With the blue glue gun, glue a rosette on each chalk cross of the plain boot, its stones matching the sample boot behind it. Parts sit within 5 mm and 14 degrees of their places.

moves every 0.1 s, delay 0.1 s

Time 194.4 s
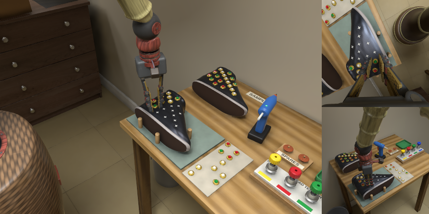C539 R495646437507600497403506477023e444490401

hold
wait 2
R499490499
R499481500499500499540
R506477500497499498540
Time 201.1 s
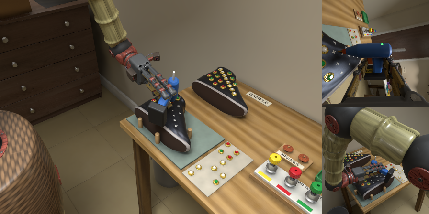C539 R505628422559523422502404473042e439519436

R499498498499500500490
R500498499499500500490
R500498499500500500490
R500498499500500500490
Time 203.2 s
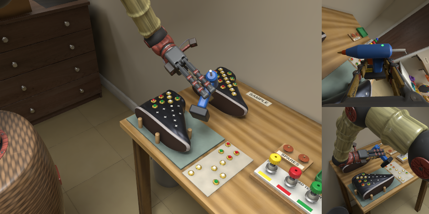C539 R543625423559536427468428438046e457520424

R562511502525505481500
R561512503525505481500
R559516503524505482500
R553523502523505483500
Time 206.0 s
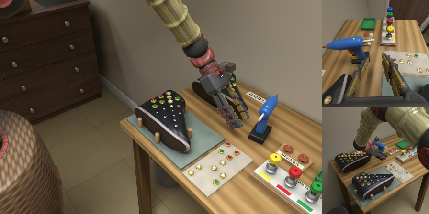C539 R561649414547578458430503428036e469517405

R471507453521506521500
R472509453521506521500
R472511453520506521500
R477515459518506518500
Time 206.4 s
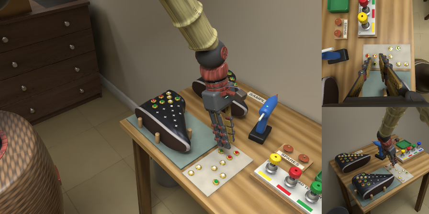C539 R548653395517597483424502436024e472505384

R480521467515505515500
R486521478511503511500
R492516488506502507500
R496509495503501503500
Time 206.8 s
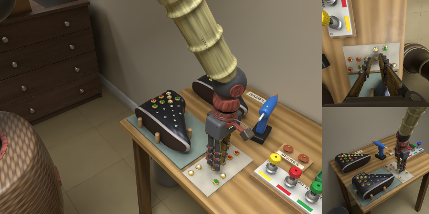C539 R542662385500600499420500440024e479509373

R498503499
hold
hold
R499499500
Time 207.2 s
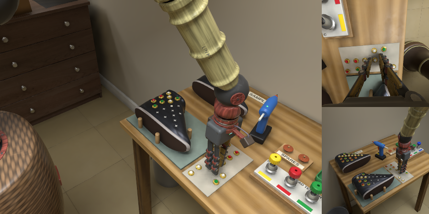C539 R542663385500600501420500440024e479510372

hold
hold
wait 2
R498497501
hold
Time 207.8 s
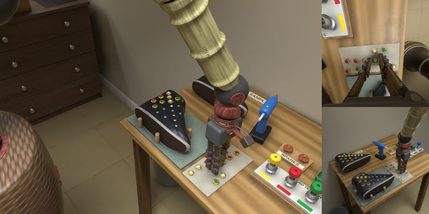C539 R542663385500600500420500440024e479510372

hold
hold
R499503501
R499506501499500500500
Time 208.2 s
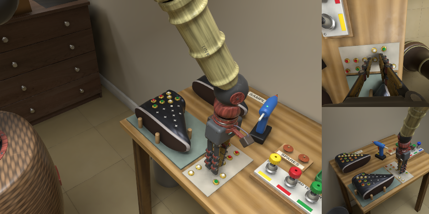C539 R542664385500600500420500440024e480511372

R498507500
R499504500500500499490
R498502500
R498500500500500500500
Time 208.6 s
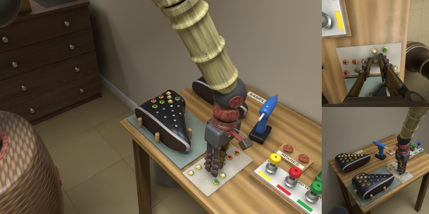C539 R542667385500600500420500440024e480512373

hold
hold
hold
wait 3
R498489501
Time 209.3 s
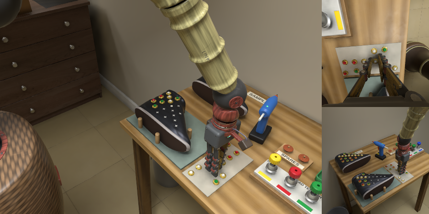C539 R542667385500600500420500440019e481513373

R497477504
R493462511
R486454520
R479451532
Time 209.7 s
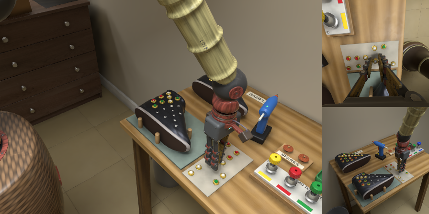C539 R540656388500600500420500440019e473502374

R474455541
R470465549
R467475553
R465486556
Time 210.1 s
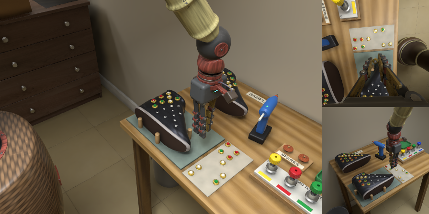C539 R529639407501600499420500440019e460491384

R465494556501500501500
R466502552
R471506544
R480510530
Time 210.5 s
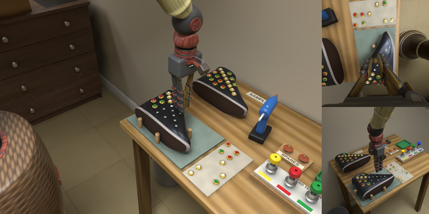C539 R515637431500600499420499440019e453491396

R489512516
R496509505
R499504500
hold
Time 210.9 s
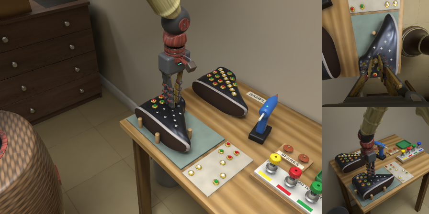C539 R511642437500600499420499440019e454493399

hold
hold
hold
hold
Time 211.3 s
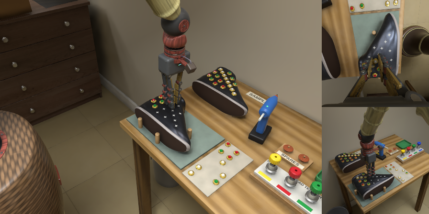C539 R511642437500600500420500440019e454493399

R500498499
R500498498
R501498498
hold
hold
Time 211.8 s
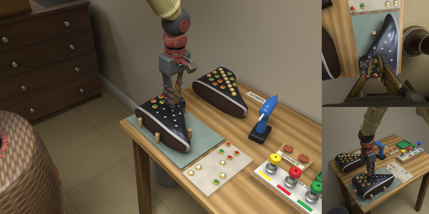C539 R511642437500600500420500440019e454493399

hold
R498502500
R497506501501499501500
R498506501
R500504499500500500510
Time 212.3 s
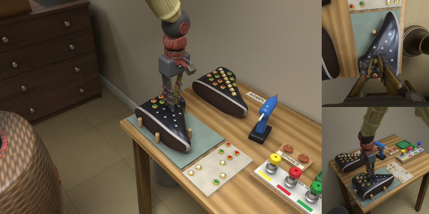C539 R510644438499600500420499440019e455495400

R499502498500500500504
hold
R499499499
hold
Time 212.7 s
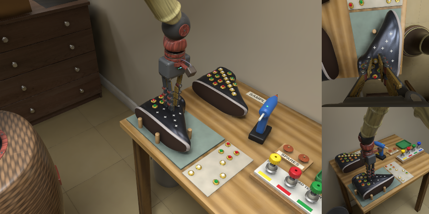C539 R510645438499600500420499440025e455495400

hold
hold
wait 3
R500489498
R501480498500500499540
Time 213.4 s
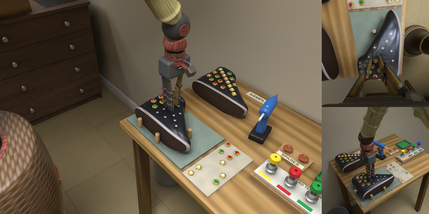C539 R510645438499600500420499440023e455494399

R508477499497499497540
R518481499494498494540
R532489500489497489540
R544498500485496485540
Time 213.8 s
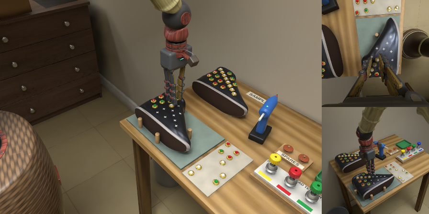C539 R516637438506600494422501438024e453493401

R552501500482495482540
R558501500480495480540
R560499500480494479500
R560500499480494478500
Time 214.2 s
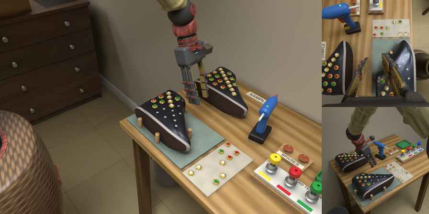C539 R540638438531590468427502432053e458506412

R559501498480494477500
R557505496480494478500
R551510493481494480500
R543514490484494483500
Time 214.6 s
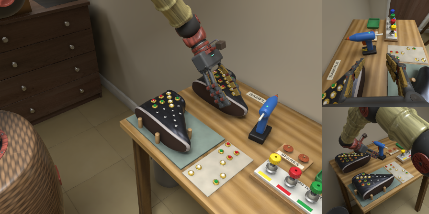C539 R565639437558564449433501425072e466529421

R529514489489496487500
R516510490494497492500
R506505494
Re506510504
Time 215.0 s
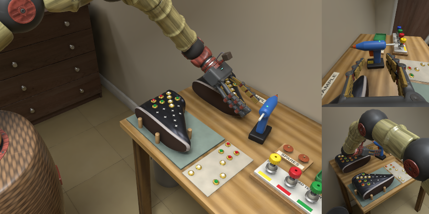C539 R577645433569546444437499422072e469541422

R499499499500500499500
hold
hold
R500498498
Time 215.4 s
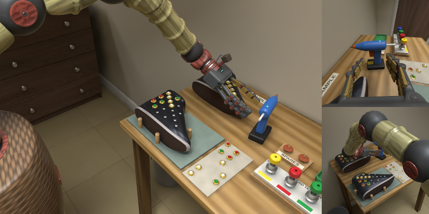C539 R577646433569545444437500422072e470541423

hold
R499498497
hold
hold
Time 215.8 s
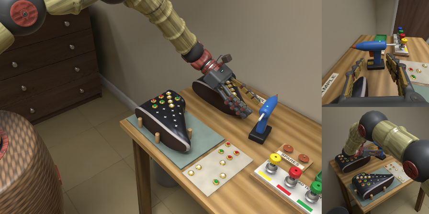C539 R577645433569545444437500422072e470541422

hold
R506502492500499500500
R512505485500497500500
R517509481
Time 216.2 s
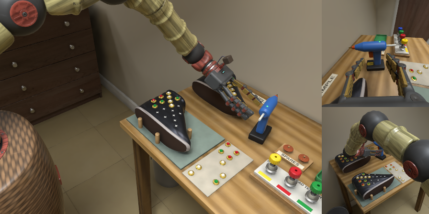C539 R579647430570545445439499421072e471541421

R519509481500498500471
R518509484
R513507488
R507503494
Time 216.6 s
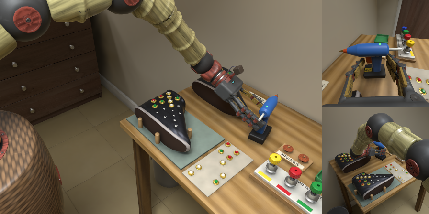C539 R587652423571545446440499420069e476546417

hold
R499498499
hold
hold
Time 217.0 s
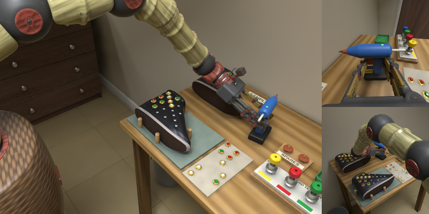C539 R588652423571545447440499420046e476547416

hold
R498490498500500501500
R495480498498499502500
R490463499494498504500
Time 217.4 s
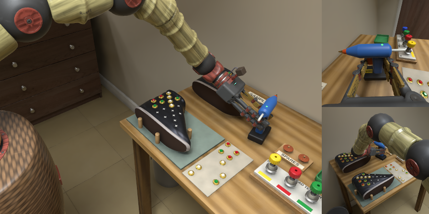C539 R587649423571546447441497419046e475543416

R482455499490498506500
R470456499485497510500
R459465498481496514500
R453475499478496515500
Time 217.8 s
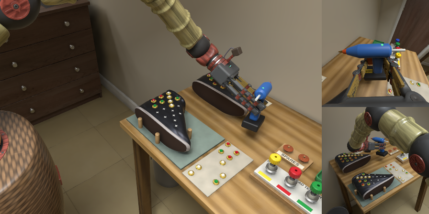C539 R574632423567545441448472419046e468527417

R450483499477496515500
R448488498476496516500
R447488498476495517500
R446487498477495517500
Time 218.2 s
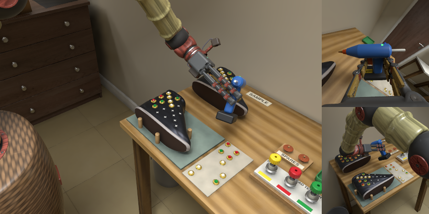C539 R552627423562538432466435432046e459520423

R445488498477496516500
R442492498476496516500
R440496499477496516500
R444500499480496514500
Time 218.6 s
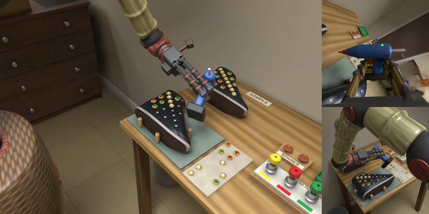C539 R528624424559529425489410457046e448517429

R452503498484497511500
R465504497489499507500
R478503498494500504500
R489502499497500503500
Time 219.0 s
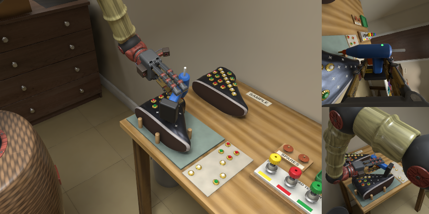C539 R512626423559523422501404473046e442518434

R497501499
Re503505507
hold
hold
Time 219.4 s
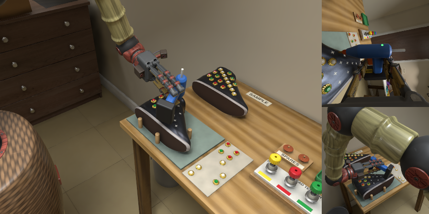C539 R511627424559523422503404474046e442518435

R499498499
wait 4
R499498499499500500500
hold
hold
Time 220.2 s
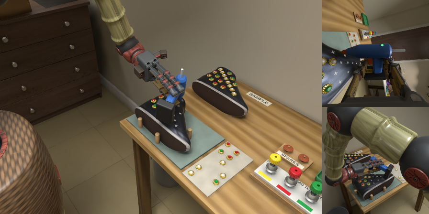C539 R511627424559522422503403474046e442519436

hold
R501501497
R503503495500500500490
R502502496
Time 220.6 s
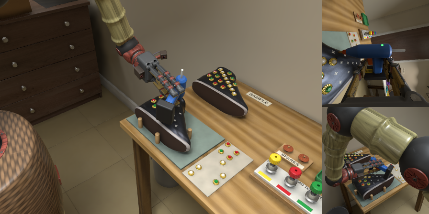C539 R512628423559522422503403474046e443520435

hold
hold
R499498499500500500490
R499498498500500500490
